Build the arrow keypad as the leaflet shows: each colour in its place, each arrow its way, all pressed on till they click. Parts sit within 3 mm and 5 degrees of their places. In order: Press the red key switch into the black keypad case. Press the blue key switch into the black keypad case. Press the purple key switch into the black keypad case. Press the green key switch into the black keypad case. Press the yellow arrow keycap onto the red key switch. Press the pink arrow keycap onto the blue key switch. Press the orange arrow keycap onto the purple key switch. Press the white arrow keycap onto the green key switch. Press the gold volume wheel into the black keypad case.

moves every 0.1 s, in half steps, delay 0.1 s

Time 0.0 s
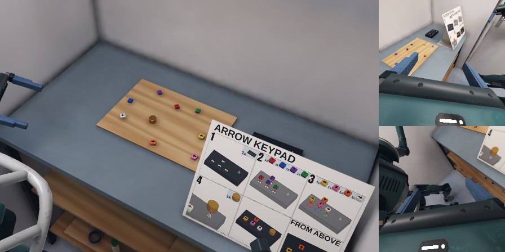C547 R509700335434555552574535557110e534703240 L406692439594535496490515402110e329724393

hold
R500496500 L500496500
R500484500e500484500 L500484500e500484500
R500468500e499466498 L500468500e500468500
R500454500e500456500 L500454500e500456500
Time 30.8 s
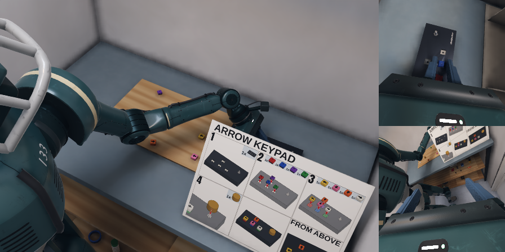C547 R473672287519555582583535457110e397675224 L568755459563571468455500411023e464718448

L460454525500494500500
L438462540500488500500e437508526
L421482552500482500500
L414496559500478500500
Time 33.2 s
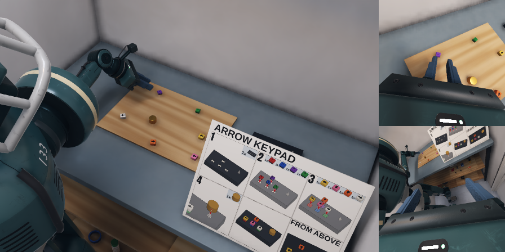C547 R473672287519555582583535457110e397675224 L471747525567569526537500407023e403720443

L494500503500498500500
L499500501
L500500500
hold
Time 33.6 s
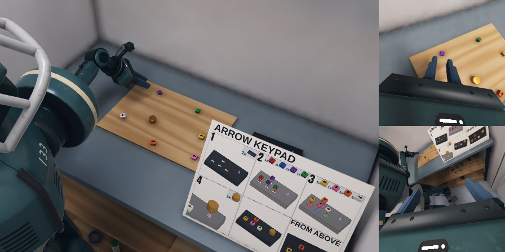C547 R473672287519555582583535457110e397675224 L468747527567569528539500408023e403720443

hold
hold
Le485490505
Le465474514
Le454462520
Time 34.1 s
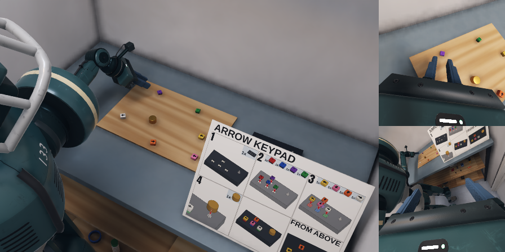C547 R473672287519555582583535457110e397675224 L469747527567569528538500408023e402719444

L499498501e454456520
Le457454522
Le460450522
Le472460518
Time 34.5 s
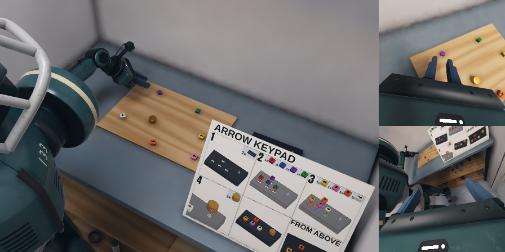C547 R473672287519555582583535457110e397675224 L469747527567569528538500408023e392711448

L500500500
hold
hold
hold
L510510504500498500506
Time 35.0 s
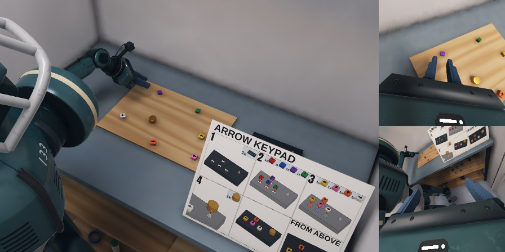C547 R473672287519555582583535457110e397675224 L469747527567569528538500408023e389706450

L526520508
L541532512500498500500
L547540514501498501500
L540540513501498501500
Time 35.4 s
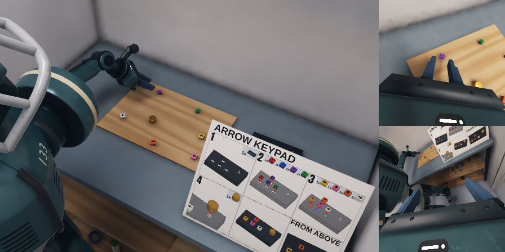C547 R473672287519555582583535457110e397675224 L474750528567569528539500408029e393708452

L531534510
L519524507
L511516505
hold
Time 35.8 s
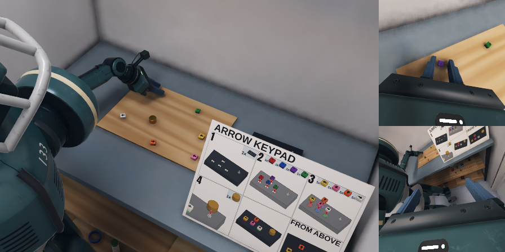C547 R473672287519555582583535457110e397675224 L481758530566569529540500408029e400711455

L503504500
hold
hold
hold
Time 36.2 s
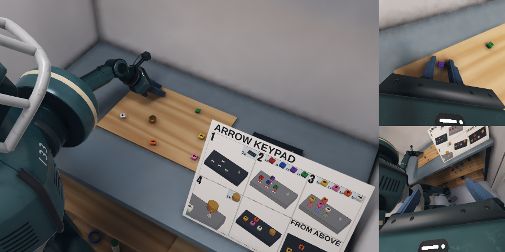C547 R473672287519555582583535457110e397675224 L481759531566569529540500408029e401711455

L500500500500500500471
hold
hold
hold
hold
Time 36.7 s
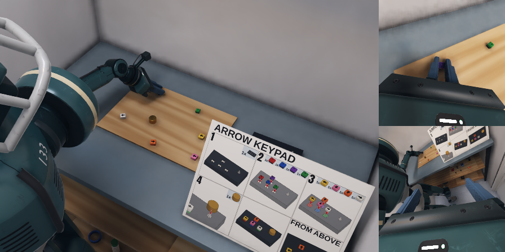C547 R473672287519555582583535457110e397675224 L481759531566569529540500408015e401711455

hold
L500490500
L501474499
L515456490500504500500
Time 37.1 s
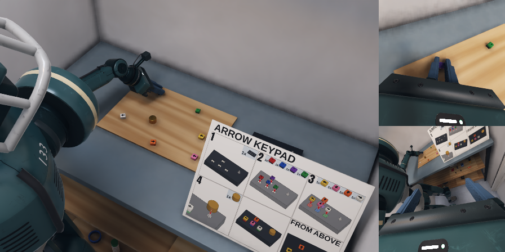C547 R473672287519555582583535457110e397675224 L481758531566569529540500408014e401711455

L536440476500510500500
L558446462500518500500e502482521
L578468447500524500500e516490524
L589488438499528499500e532500522
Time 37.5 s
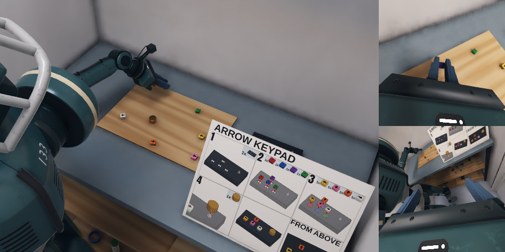C547 R473672287519555582583535457110e397675224 L488748526568569525534500406014e400708458

L593496436499528499500e540504521
L593498436500528500500
L590500437500528500500
L591498435500530500500
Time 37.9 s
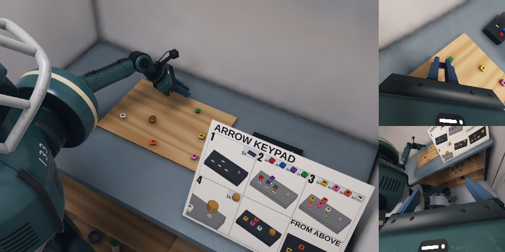C547 R473672287519555582583535457110e397675224 L507746513572569511514500401014e408708462

L590498437500530500500
L590498437500528500500
L590498437500528500500e570492522
L593496436500530500500e576488522
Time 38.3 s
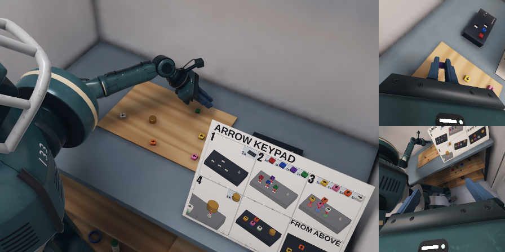C547 R473672287519555582583535457110e397675224 L526746499572569495493500400014e420709466

L592496438500530500500e581488516
L590498437499528499500
L590498437499528499500
L587502439500526500500
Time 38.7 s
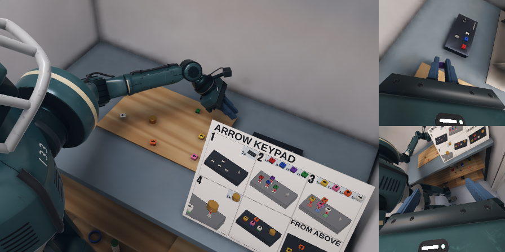C547 R473672287519555582583535457110e397675224 L546745485570569480472500404014e438706470

L586504441500524500500
L576514445500516500500
L565522454500508500500
L544524468500504500500
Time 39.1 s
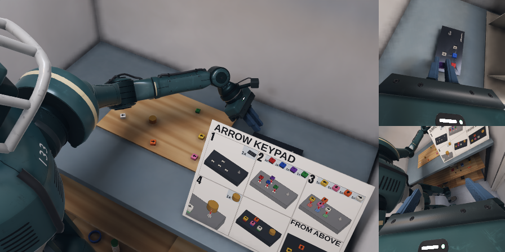C547 R473672287519555582583535457110e397675224 L564747473565569468456500410014e457705467

L526518481
L512510490
L505504494
L501502499
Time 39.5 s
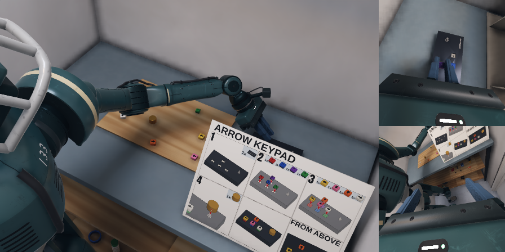C547 R473672287519555582583535457110e397675224 L571750468564569467454500411014e464706462

hold
hold
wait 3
L505508494
L508516491
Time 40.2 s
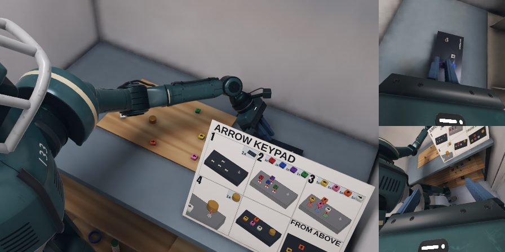C547 R473672287519555582583535457110e397675224 L571751468565569467454500411014e465706462

L507518493
L503514497
L500510500
L500508500
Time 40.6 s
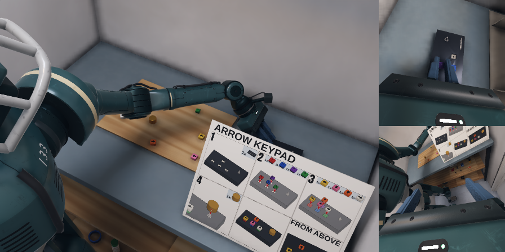C547 R473672287519555582583535457110e397675224 L573754466565569467454500411014e466707460

L500510500
L500512500
L499512501
hold
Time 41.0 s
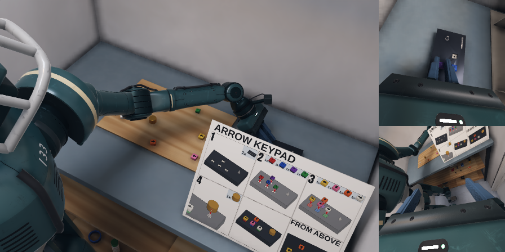C547 R473672287519555582583535457110e397675224 L573756466565568467454500411014e467707460

L497506500
hold
L497508500
L497520500
L497532500
L497542500
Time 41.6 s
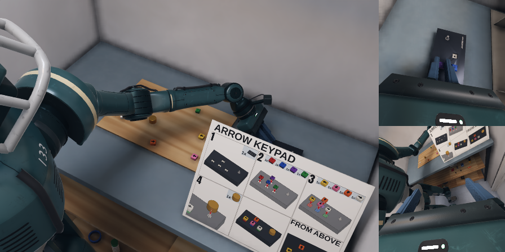C547 R473672286519554582583535457110e397675224 L573756466565568467454500411014e467707459

L497548500
L497550500
hold
L497540500
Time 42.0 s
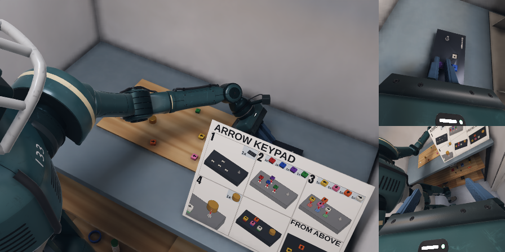C547 R472672286519554582583535457110e397675224 L573756466567566466454500411014e468707458

L497528500
L497518500
L497508500
L499506499
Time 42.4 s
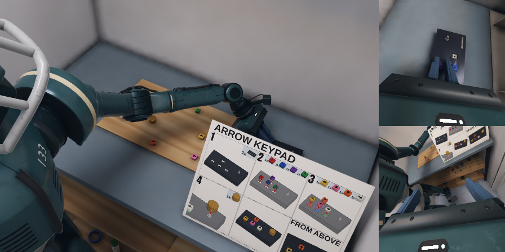C547 R473672286519554582583535457110e397675224 L573756466566567467454500411014e467708459

hold
hold
L499520501
L499532501
